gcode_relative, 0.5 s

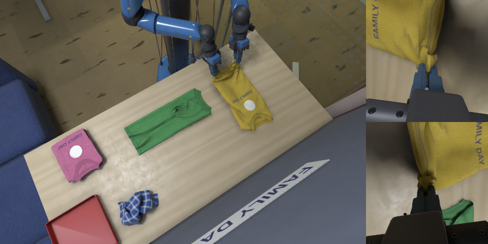R 330 -36 74, 39 9 -92, 92 1 39, 5. L 328 110 75, 39 -8 -92, -92 -1 -39, 7. Base. Camera 714 -448 993, -25 15 -96, 51 86 0

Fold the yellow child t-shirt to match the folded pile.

T1 G91 G1 X-36.7 Y-1.7 Z-32.4 A-0.1 B2.6 C-0.1 S0.0
T2 G91 G1 X-35.5 Y-1.4 Z-32.3 A0.2 B2.3 C-0.1 S6.3
